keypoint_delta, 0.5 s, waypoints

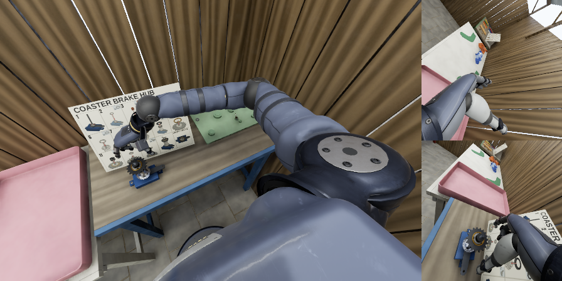R -272 490 287, -4 100 -1, -99 -4 -14, 71, tips 15 -12 123, 15 105 124, 6 43 75, -10 40 66, -21 39 59. L -610 179 7, -60 -7 80, 75 -40 53, 96, tips 15 12 123, 21 -106 124, 4 -106 125, -13 -107 122, -28 -104 102. Base. Head -36 55. Camera 1517, 0 82 58, 100 0 0

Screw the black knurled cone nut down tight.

R500500500524501503475499497t500500500i508500501m500561551r500500500l501500500 L500500500 B500500500 E501500
